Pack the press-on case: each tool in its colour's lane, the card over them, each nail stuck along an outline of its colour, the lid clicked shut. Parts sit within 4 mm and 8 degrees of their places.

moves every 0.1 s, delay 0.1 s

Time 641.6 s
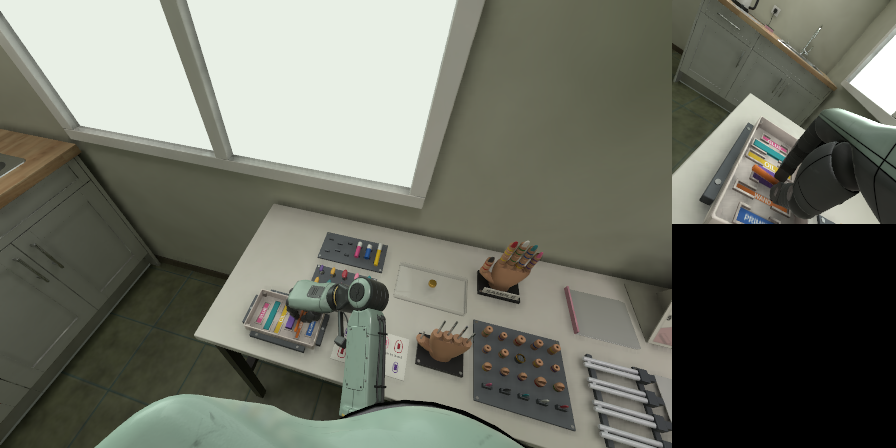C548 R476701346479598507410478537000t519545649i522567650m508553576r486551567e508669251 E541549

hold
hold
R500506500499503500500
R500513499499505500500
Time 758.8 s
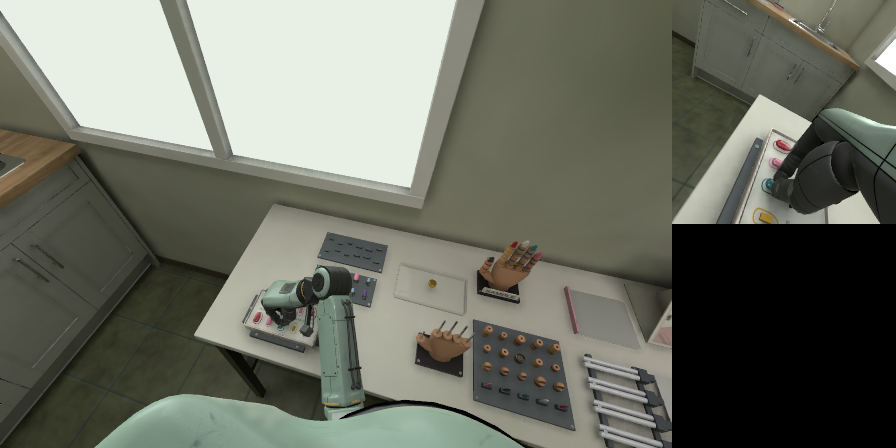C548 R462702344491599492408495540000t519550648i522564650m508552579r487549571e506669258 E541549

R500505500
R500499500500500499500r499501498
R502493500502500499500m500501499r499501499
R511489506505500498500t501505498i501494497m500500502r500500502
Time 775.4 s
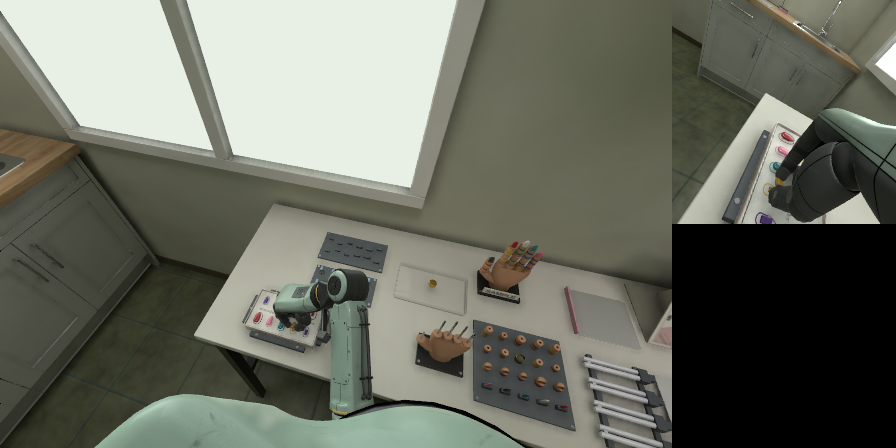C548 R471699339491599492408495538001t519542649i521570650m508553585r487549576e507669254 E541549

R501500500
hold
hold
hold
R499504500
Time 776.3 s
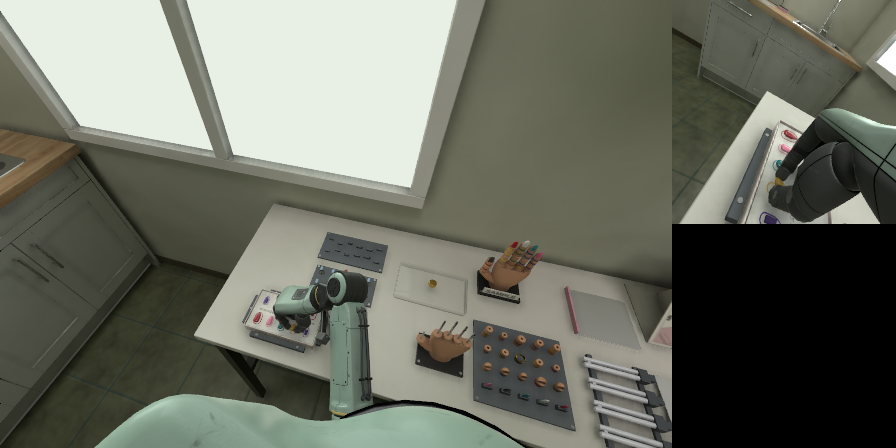C548 R470702339491599492408495538001t519542649i521570650m508553585r487549576e507669254 E541549

Rt500502499
Rt500501500i500499500
Rt500499500i500501500
hold
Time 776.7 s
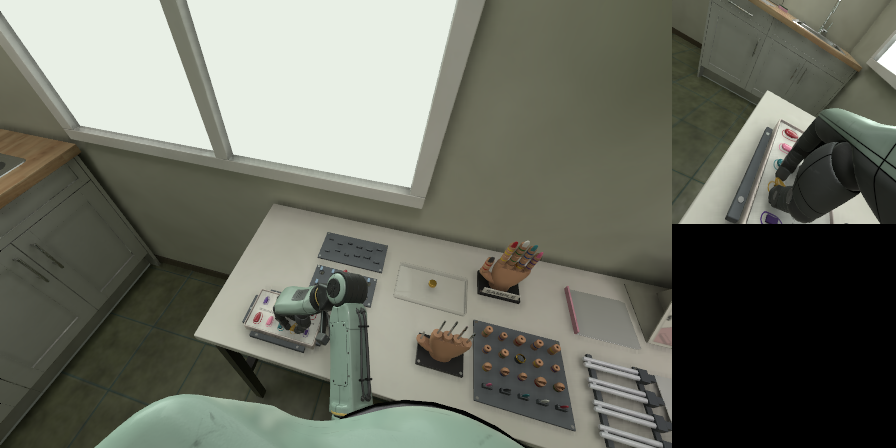C548 R470702339491599492408495538001t519541649i521570650m508553585r487549576e507669254 E541549

Rt500499500i500501500
Rt500499500i500502500
Rt500497500i499503500
Ri499503500m500500501
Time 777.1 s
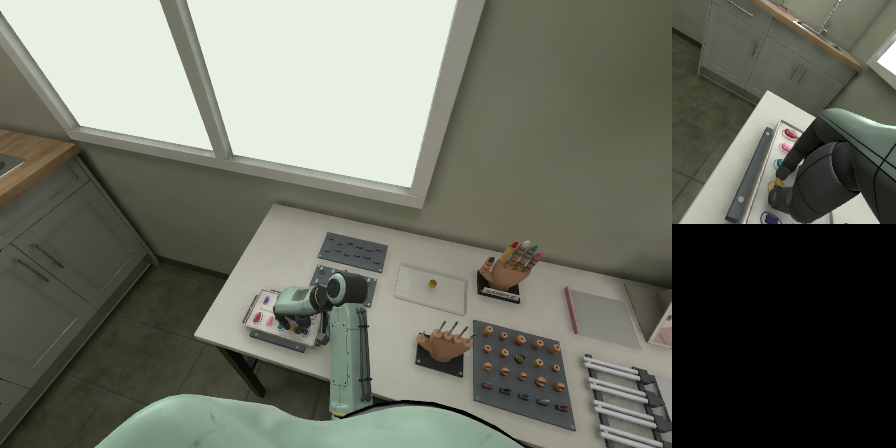C548 R470702339491599492408495538003t519540649i521571650m508553585r487549576e507669254 E541549

Rt500498500m500500502r500499502
Ri500501500m500500503r500499503
hold
Rm500500502r500500502
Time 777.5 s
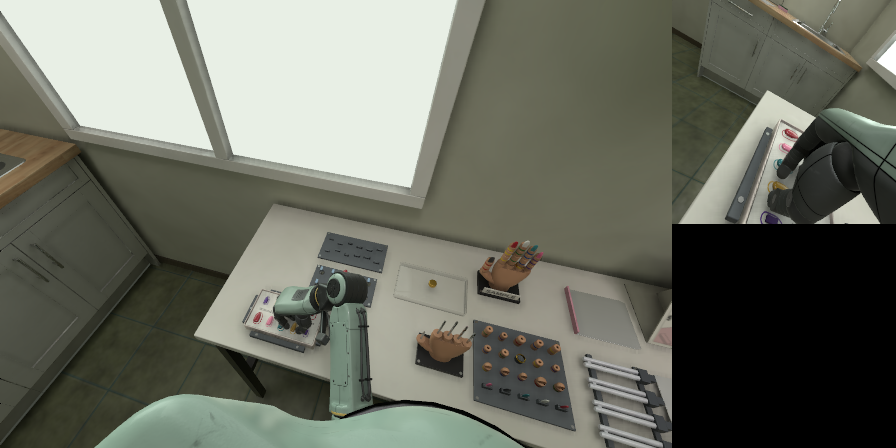C548 R470702339491599492408495538006t519538649i521574651m508553587r487549577e507669254 E541549

hold
hold
R500498500
R500496501t500502500i500497500
R501496504t501505500i501494500
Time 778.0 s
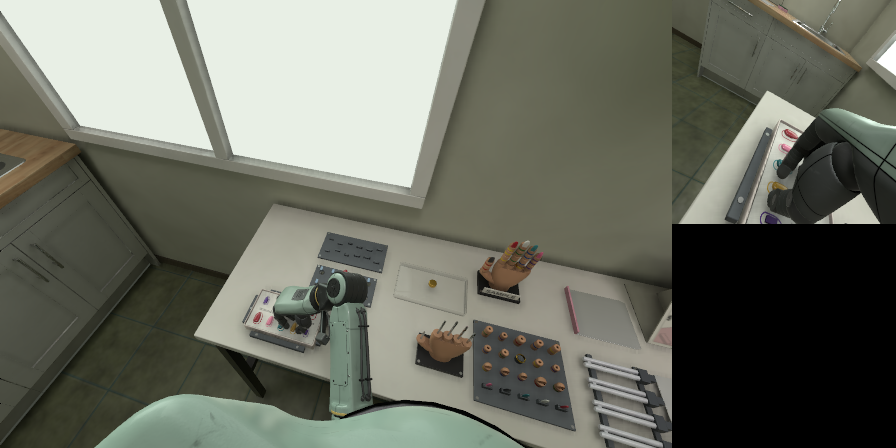C548 R470701339491599492408495538007t519538649i521574650m508553589r487549579e507669254 E541549

R502498506499501500500
R501499505t500505500
Rt500503499i500496499
R500500500t500501500i500499500
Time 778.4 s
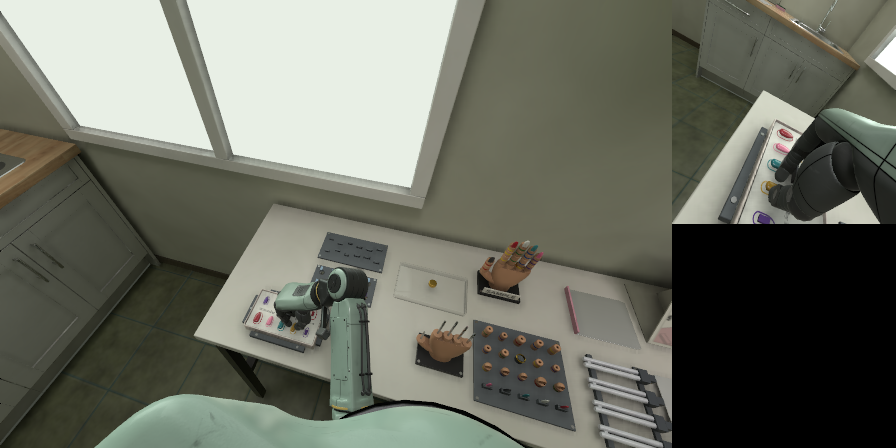C548 R471701341491599491408495539000t520543649i522568650m508553589r487549579e507669256 E541549

Rt500501499i500498499
Rt500505499i501495499m500500499r500500499
Rt500502500i500497500m500500501r500500501
Rt500502501i500497501
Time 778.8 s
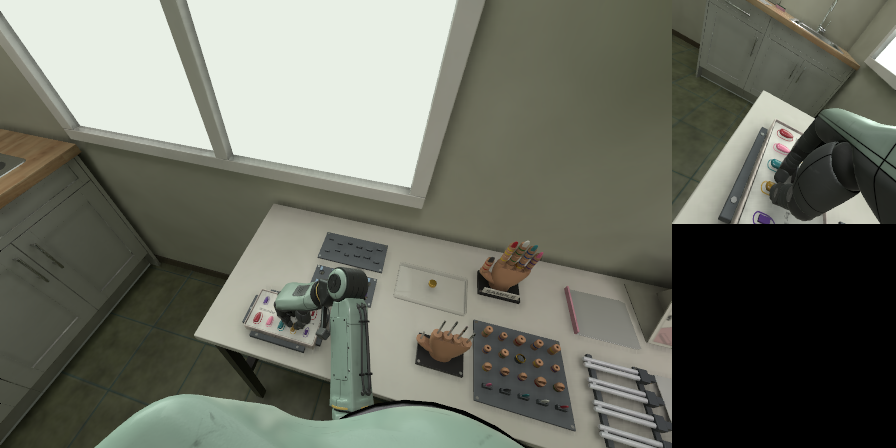C548 R471701341491599491408495539000t520546648i522564649m508553589r487549579e507669256 E541549

Rt500502501i500498501r500500501
Rt500504500
Rt500502499i501496499
R500502500t500507497i501491497m500500498r500500498
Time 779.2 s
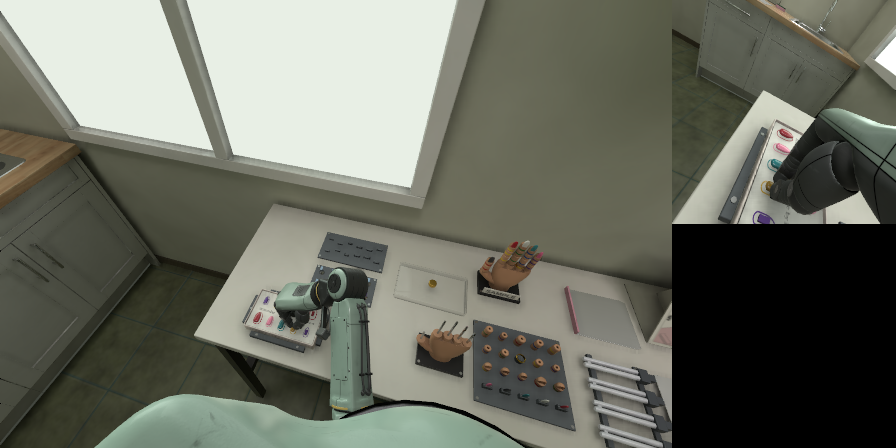C548 R471701341491599491408495539000t520547649i522564651m508553590r487549580e507669256 E541549

R500505500t500504498i501494498m500499496r500500496
R500505500
R500504500t501506498i501494498m500500496r500500496
R500505500t501511497i502489496m500500496r500500497
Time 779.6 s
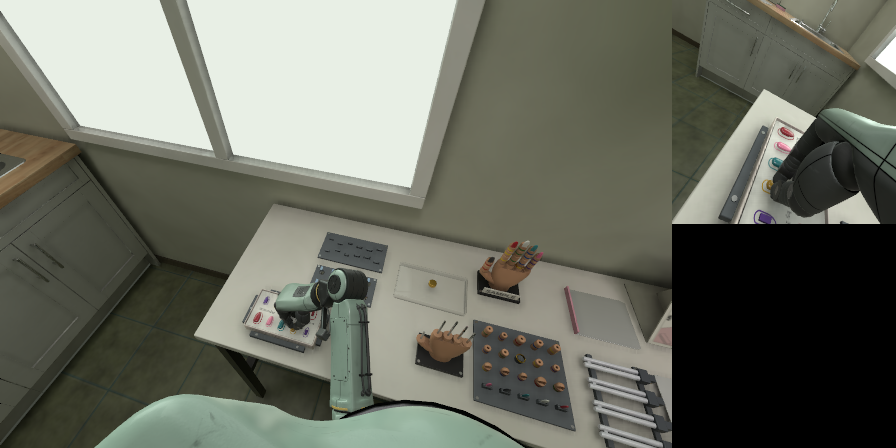C548 R471702341491599491408495539000t519547648i522562650m508552586r487549576e507669256 E541549

R500506500t501513496i502487495m500500496r500500497
Rm500500496r500500497
Rm500500496r500501497
Rm500500496r500501497
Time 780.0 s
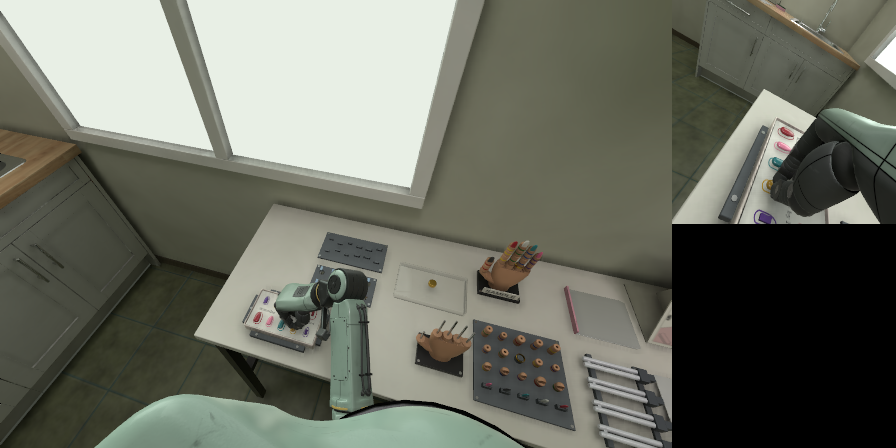C548 R471702342491599492408495539000t519548648i523561650m508552581r487549572e507669256 E541549

Rm500500497r500501497
R500505499m500501497r500501497
R500499499501500499500
R502493501503500499500i502488496m500501499r500501499
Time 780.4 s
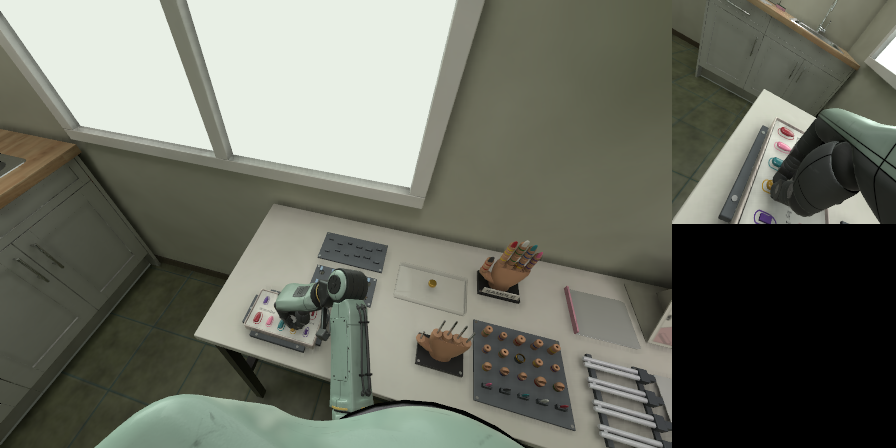C548 R471702341491599492408495539000t519548648i522561650m508553577r487550569e507669256 E541549

R509488509507500498500t501506498i501494498m500500503r500500502
R517487518510500497500t501495500i499507501m500500507r500499506
R526492528511500497500t501488500i498516501m500500507r500498510
R532497536511500497500t500489500i498517501m500500507r500498508
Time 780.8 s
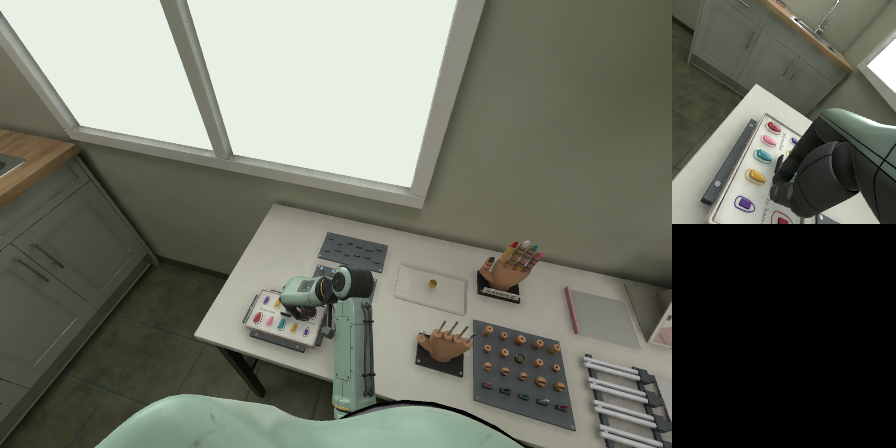C548 R476697347495600503408494538000t519545648i522561650m508553581r487550572e508669256 E541549

R534499538511500496500m500500507r500499506
R535500538512500496500i500505499m500500503
R535500538512500496500t500499500i500501499m499500503
R534500537512500496500
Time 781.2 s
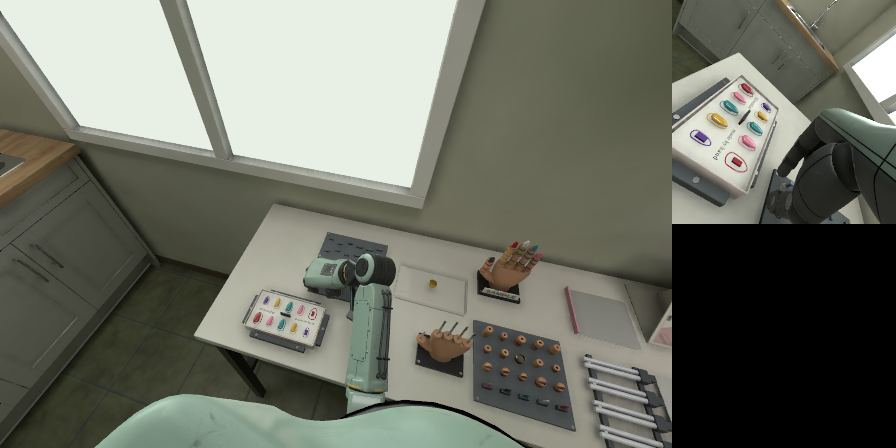C548 R492697365500598520408492537010t519535648i521577650m508553588r487548580e510668264 E541549

R529501533512500496500
R524502527511500497500
R517502518508500497500
R510502510505500498500
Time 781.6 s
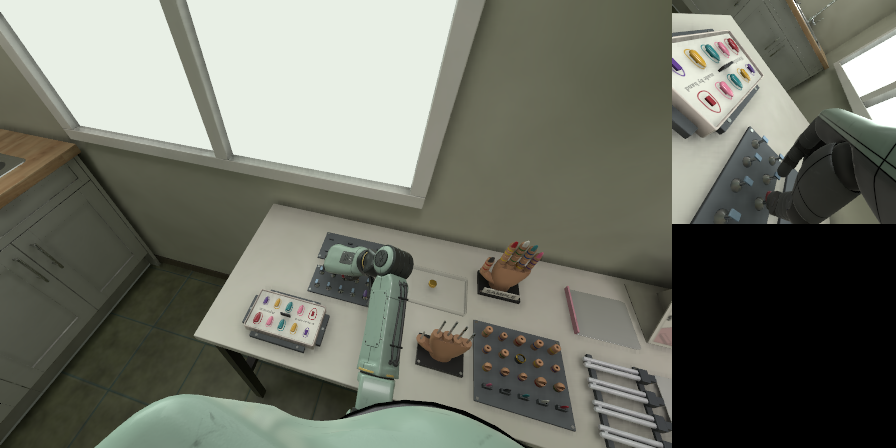C548 R505697379504593536407490535010t519535648i521576650m507553589r487548580e513666270 E541549

R504501504
hold
hold
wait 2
R500505500
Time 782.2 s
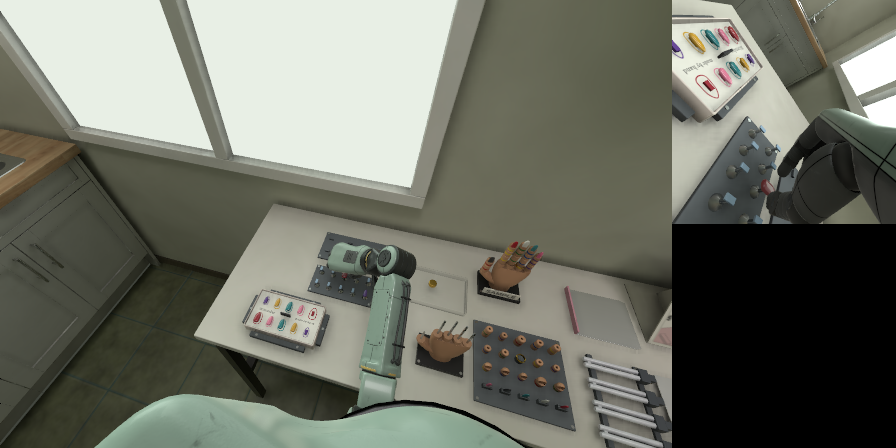C548 R506698381505592539407490535010t519535648i521576650m507553589r487548580e514666271 E541549

R500509500501501500500
R500510500
R500509500
R500507499
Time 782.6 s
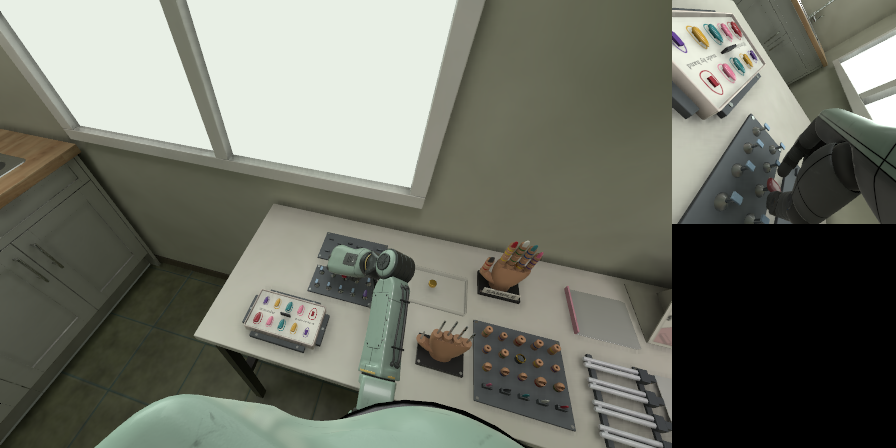C548 R506701381505592539407490536010t519535648i521576650m507553589r487548580e514666270 E541549

R500504500
R500502500
hold
Rt500501500
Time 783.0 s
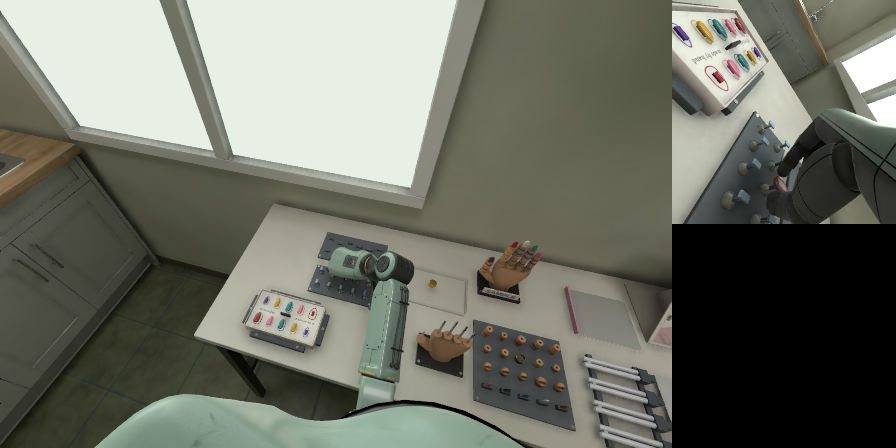C548 R506703381505592539407490536010t519535648i521576650m507553589r487548580e513666269 E541549

R500500500t500505500i500496500
hold
Rt500504500
Rt500501500i500496500
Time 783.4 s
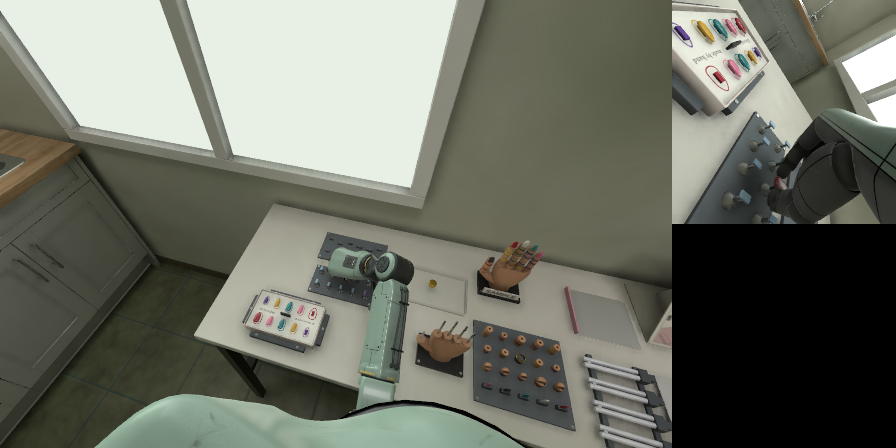C548 R506703381506592539407490536005t519539649i521573650m507553589r487548580e513666269 E541549

Rt500499500i500496500
Rt500500499i500501500
Rt500503499i500499499m500500499r500500499
Rm501499497r500501497
Rr500500497
